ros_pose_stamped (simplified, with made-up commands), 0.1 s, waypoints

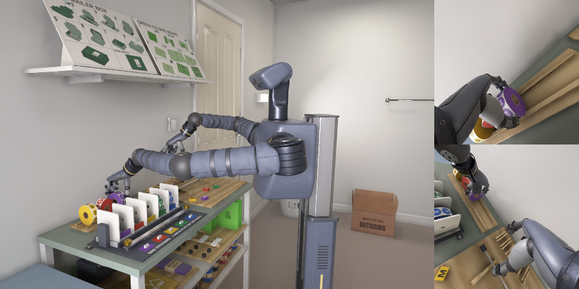R 480 -332 193, 0 0 -100, 100 -1 0, 90, tips 15 -6 124, 24 99 126, 7 99 125, -10 40 66, -21 39 59. L 702 -139 70, 16 11 -98, -88 47 -9, 71, tips 15 -4 125, 23 -90 125, 6 -90 125, -10 -41 58, -22 -41 53. Base. Camera 300 1069 492, -2 -99 -16, -100 2 0
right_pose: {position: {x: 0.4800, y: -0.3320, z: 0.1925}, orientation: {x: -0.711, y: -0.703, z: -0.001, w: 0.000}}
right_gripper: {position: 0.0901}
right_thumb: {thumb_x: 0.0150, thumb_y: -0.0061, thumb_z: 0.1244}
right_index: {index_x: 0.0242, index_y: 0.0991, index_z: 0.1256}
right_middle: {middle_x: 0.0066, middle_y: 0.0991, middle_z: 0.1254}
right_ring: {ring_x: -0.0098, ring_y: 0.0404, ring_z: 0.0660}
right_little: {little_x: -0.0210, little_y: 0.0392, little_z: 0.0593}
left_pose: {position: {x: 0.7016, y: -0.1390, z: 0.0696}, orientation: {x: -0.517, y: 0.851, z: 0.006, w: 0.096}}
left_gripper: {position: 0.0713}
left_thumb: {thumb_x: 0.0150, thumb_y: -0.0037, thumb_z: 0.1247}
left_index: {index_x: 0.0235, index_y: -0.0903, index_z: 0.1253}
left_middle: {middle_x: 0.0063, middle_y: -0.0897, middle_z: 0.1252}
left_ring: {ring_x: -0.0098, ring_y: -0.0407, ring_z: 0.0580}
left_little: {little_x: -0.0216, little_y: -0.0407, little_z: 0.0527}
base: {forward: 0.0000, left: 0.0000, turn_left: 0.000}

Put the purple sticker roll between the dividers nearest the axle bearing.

right_pose: {position: {x: 0.4795, y: -0.3318, z: 0.1931}, orientation: {x: -0.713, y: -0.701, z: 0.001, w: 0.002}}
right_thumb: {thumb_x: 0.0150, thumb_y: -0.0060, thumb_z: 0.1244}
right_index: {index_x: 0.0241, index_y: 0.0999, index_z: 0.1256}
right_middle: {middle_x: 0.0065, middle_y: 0.0993, middle_z: 0.1254}
right_ring: {ring_x: -0.0099, ring_y: 0.0400, ring_z: 0.0656}
right_little: {little_x: -0.0216, little_y: 0.0392, little_z: 0.0593}
left_pose: {position: {x: 0.7009, y: -0.1373, z: 0.0884}, orientation: {x: -0.516, y: 0.851, z: 0.006, w: 0.097}}
left_gripper: {position: 0.0565}
left_thumb: {thumb_x: 0.0153, thumb_y: -0.0188, thumb_z: 0.1246}
left_index: {index_x: 0.0228, index_y: -0.0818, index_z: 0.1256}
left_middle: {middle_x: 0.0063, middle_y: -0.0813, middle_z: 0.1244}
left_ring: {ring_x: -0.0099, ring_y: -0.0407, ring_z: 0.0578}
left_little: {little_x: -0.0214, little_y: -0.0411, little_z: 0.0522}
